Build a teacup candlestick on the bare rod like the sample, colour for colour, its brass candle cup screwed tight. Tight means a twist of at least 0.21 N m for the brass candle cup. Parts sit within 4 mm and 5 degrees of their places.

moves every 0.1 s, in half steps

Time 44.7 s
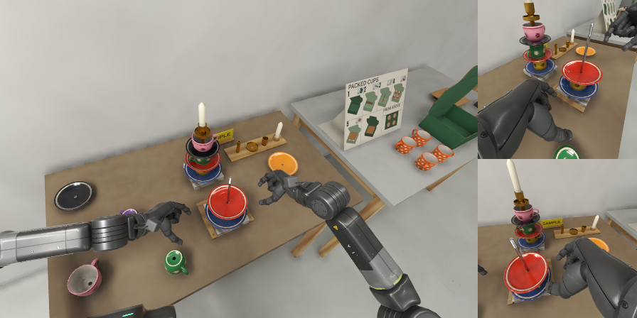C550 R533652342443582502503500600032t515515624i515580626m506543575r490540566l479539560e602642256 L473674320557582491484501401053t515500624i515407625m506456575r490460566l478461560e365636278

R512412479500508500500 L454508410497524501500
R510436483500506500500 L464508430500518500500
R508456488500504500500 L475506450500512500500
R503476495 L486502473
hold
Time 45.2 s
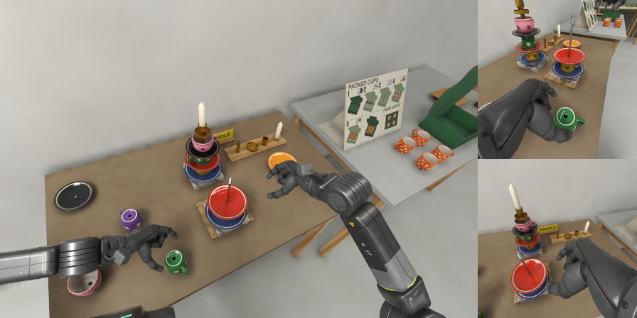C550 R535637339443582504508500600032t515515624i515580626m506543575r490540566l479539560e601639256 L465676304555582483470500404053t515500624i515407625m506456575r490460566l478461560e355638268

hold
R499498497
hold
L499498497
L499500497
L504512497
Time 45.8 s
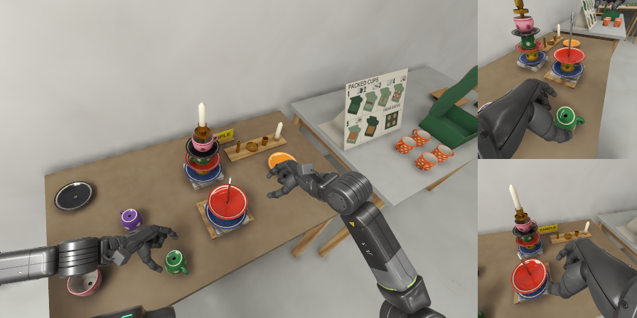C550 R535637339443582504508500600032t515515624i515580626m506543575r490540566l479539560e601639256 L465677304554582483470500404053t515500624i515407625m506456575r490460566l478461560e355638268

L509526495
L512540494
L512544493e507522514
L510542494
L510534494
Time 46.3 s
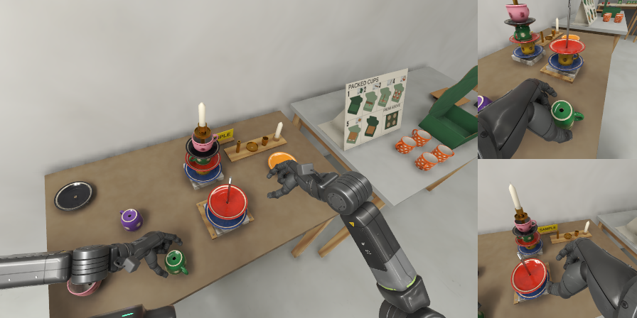C550 R536637339443582504508500600032t515515624i515580626m506543575r490540566l479539560e601639257 L468687303554582483470500404053t515500624i515407625m506456575r490460566l478461560e356643271

L504520495
hold
hold
Lt500498500i500503500
Lt500492500i500509500
Lt500488500i500512500
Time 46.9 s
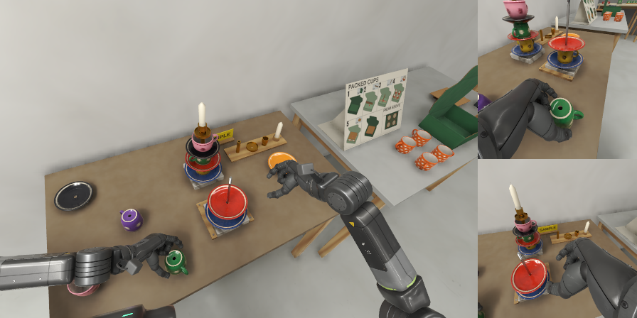C550 R535637339443582504508500600032t515515624i515580626m506543575r490540566l479539560e601639257 L469689303554582483470500404046t515495625i515413625m506456574r490460566l478461560e357645272

Lt500489500i500512500
Lt500489500i500511500
Lt500496500i500501500
Lt500495499i501507499m500500499r500500499l500500499
Lt501486498i502515498m500500497r500500497l501500497
Lt501480497i502522496
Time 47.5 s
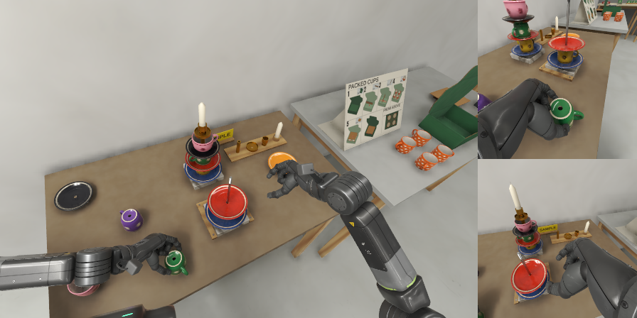C550 R535637339443582504508500600032t515515624i515580626m506543575r490540566l479539560e601639257 L469689302554582483470500404034t515487624i515420625m506456573r490460565l479461559e357645272

Lm500500497r500500497
Lt502477497i502523496m500500497r500500497l501500497
Lt502477496m500500497
Lm500500497r500500497
Lm500500497r500500497l500500498
L500490500
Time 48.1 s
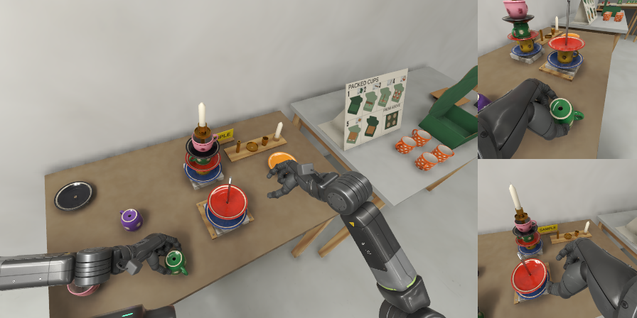C550 R535637339443582504508500600032t515515624i515580626m506543575r490540566l479539560e601639257 L469689302554582483470500404033t515487624i515421625m506456568r490460560l479461554e357645272

L500474500m500500497r500499497l500499498
L499454497
L499434497500498500500m500500497l500499499
L502416501500496500500e506448496
L509402509500494500500m500499498r499499499l500499499e515438501
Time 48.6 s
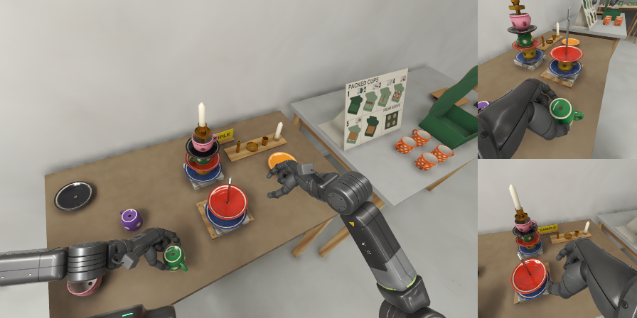C550 R535637339443582504508500600032t515515624i515580626m506543575r490540566l479539560e601639257 L469677303555582484472500404032t515486624i515421625m506456564r490459557l479460552e358638271

L517396519500492500500e527438508
L528396531500490500500e537438515
L535400539500490500500r500498499l500499499e550440521
L539402543501490498500
L541406544501490498500
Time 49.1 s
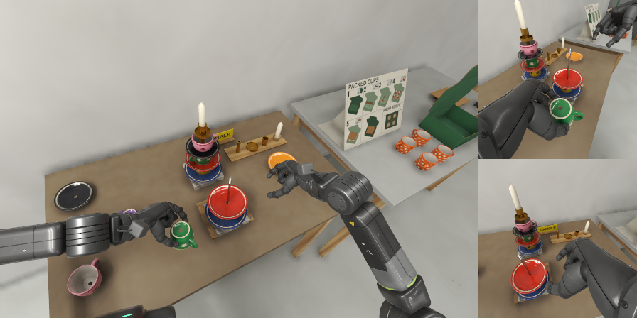C550 R536637339443582504508500600032t515515624i515580626m506543575r490540566l479539560e601639256 L476652311556582488479500402033t515486624i515421625m506455563r490457556l478458551e367623275

L542408546500490500500
L546412553502490501500
L551418557503490499500e575456520
L555428561501490498500
L559438568500490500500
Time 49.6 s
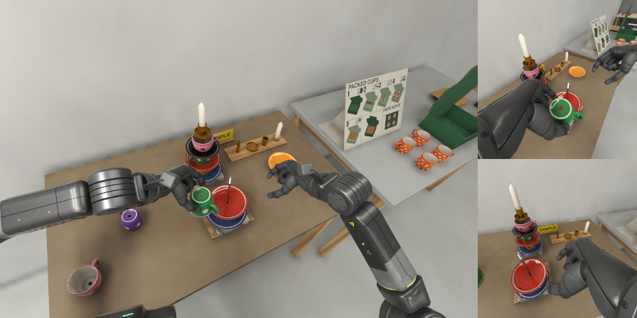C550 R535637339443582504508500600032t515515624i515580626m506543575r490540566l479539560e601639257 L489631325556582493488500401033t515486624i515421625m506455563r490457556l478458551e385612280

L563452572500490500500
L568468576503490499500
L562488571503490499500
L549514556501492498500e570508515
L530538539501494498500
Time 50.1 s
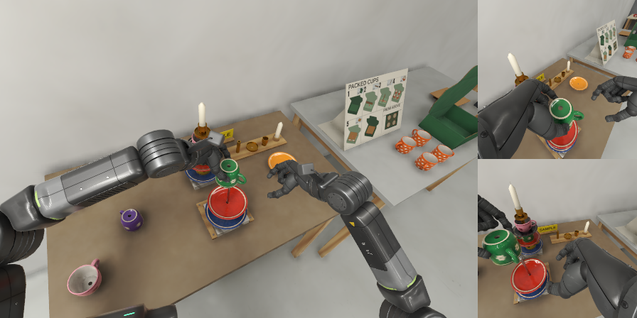C550 R536637339443582504508500600032t515515624i515580626m506543575r490540566l479539560e601639257 L505626343556583496495499400033t515486624i515421625m506455563r490457556l478458551e408610286

L512558517
L501562503
L496552498
L497534496
hold
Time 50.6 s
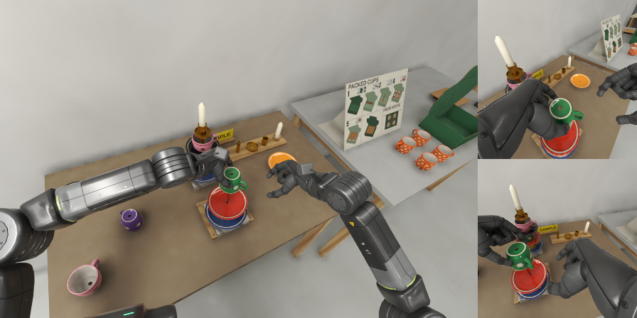C550 R535637339443582504508500600032t515515624i515580626m506543575r490540566l479539560e601639257 L507639345557582497496500400033t515486624i515421625m506455563r490457556l478458551e407616288

hold
hold
L496504500
L495510502
L496514500
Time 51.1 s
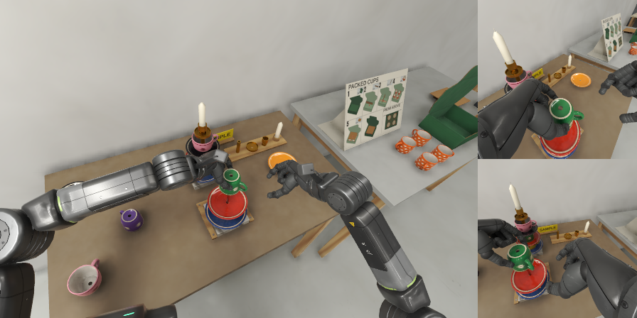C550 R535637339443582504508500600032t515515624i515580626m506543575r490540566l479539560e601639257 L506641346557582498496500400033t515486624i515421625m506455563r490457556l478458551e407617289

L496512498
L497512496
L497510496e502502501
Le502500501
L499500497
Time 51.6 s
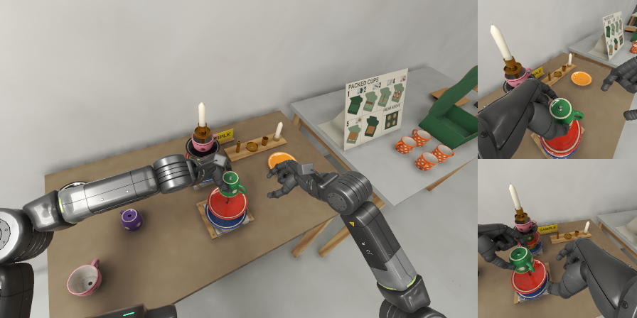C550 R535637339443582504508500600032t515515624i515580626m506543575r490540566l479539560e601639257 L506644346557582498496500400033t515486624i515421625m506455563r490457556l478458551e406617289

hold
hold
hold
L496512498
L497530496
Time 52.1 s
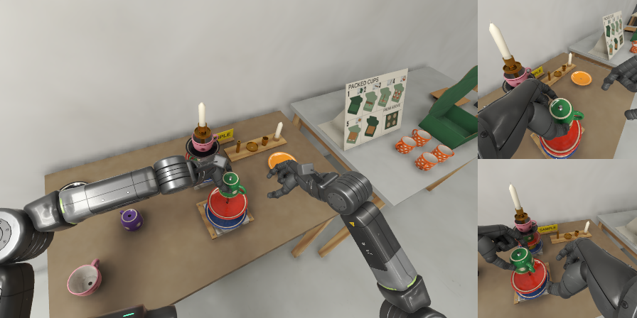C550 R536637339443582504508500600032t515515624i515580626m506543575r490540566l479539560e601639257 L506646346557582498496500400033t515486624i515421625m506455563r490457556l478458551e406618289

L497554496
L498566499e496524509
L498572499
L499562497
L497544496
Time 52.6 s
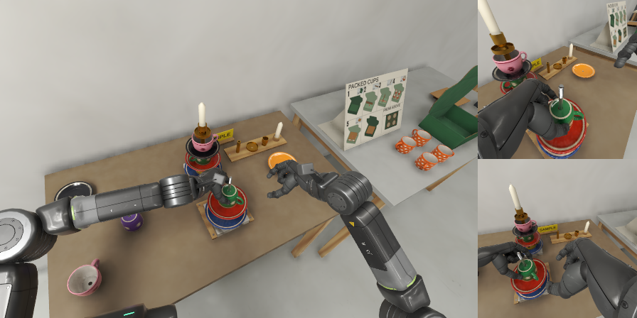C550 R535637339443582504508500600032t515515624i515580626m506543575r490540566l479539560e601639257 L506663346557582497496500400033t515486624i515421625m506455563r490457556l478458551e404624291

L497528496t501483498i501518497
L496512498t500494500i500506500
Lt500501500i500499500
Lt500501500
Lt500501500i500498500
Lt500502500i500498500
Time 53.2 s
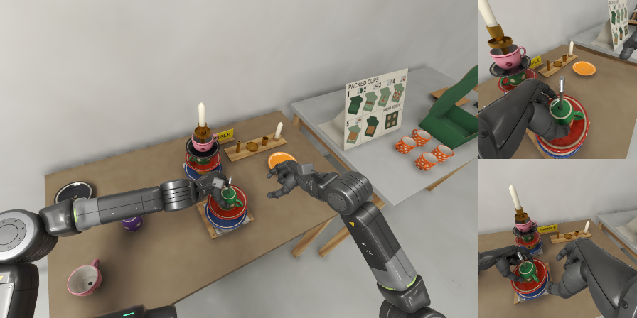C550 R535637339443582504508500600032t515515624i515580626m506543575r490540566l479539560e601639257 L506665346557582498496500400037t515489624i515419626m506455563r490457556l478458551e404626292

Lt500503500i500497500
hold
Lt500501500m500501504r500502504l500501503
Lm500501506r500501503
Lt500499500m500500507r500502507l501502506
Lm500500506l500501503
